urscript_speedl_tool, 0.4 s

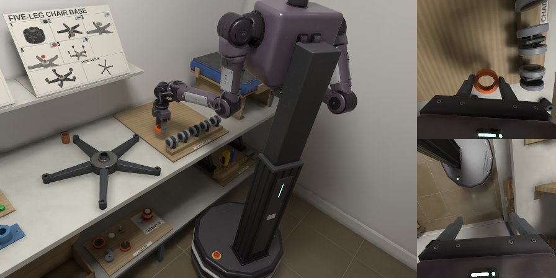R 483 785 1435, 0 100 0, -66 0 75, 110. L -126 884 1287, 0 100 -1, 50 -1 -87, 54. Base. Camera 961, 8 58 81, 99 -13 0

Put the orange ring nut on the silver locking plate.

speedl(in_tool([0.000, 0.000, 0.000, 0.00, 0.00, 0.00]), a=5) # right
rq_move(0) # right
speedl(in_tool([-0.201, 0.083, -0.029, -0.01, 0.02, -1.73]), a=5) # left
rq_move(152) # left
set_base([0.000, 0.000, 0.000])
